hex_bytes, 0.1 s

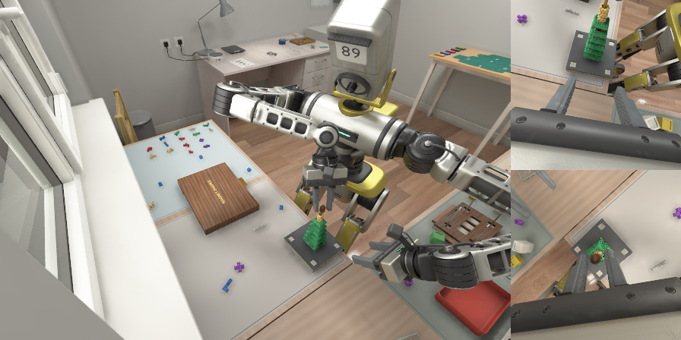R 191 561 479, 3 93 -37, -100 1 -8, 27. L 288 602 357, -40 71 58, 82 0 57, 60. Base. Camera 759, 0 66 75, 100 0 0

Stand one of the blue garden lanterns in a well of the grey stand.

8467F4767800800800C0F800800800800800800748800800800
